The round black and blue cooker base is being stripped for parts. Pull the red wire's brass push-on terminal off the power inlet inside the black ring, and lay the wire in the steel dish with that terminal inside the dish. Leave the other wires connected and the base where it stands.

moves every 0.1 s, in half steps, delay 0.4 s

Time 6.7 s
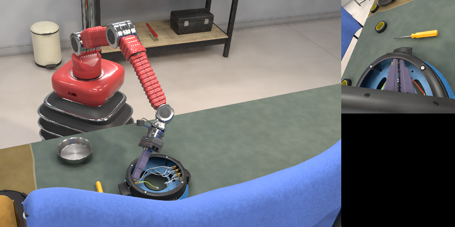C536 R486784533465562430460558571004

R502498503500534500500
R503498505500522500500
R505498504
R508498504
R511496505
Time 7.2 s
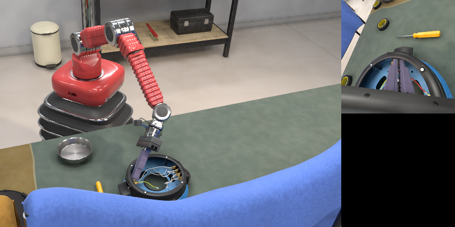C536 R486785533465563431461557572004

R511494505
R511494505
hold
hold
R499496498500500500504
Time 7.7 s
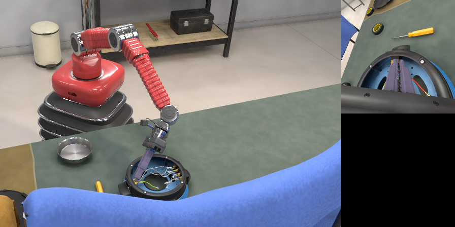C536 R488784534458563435468557575004

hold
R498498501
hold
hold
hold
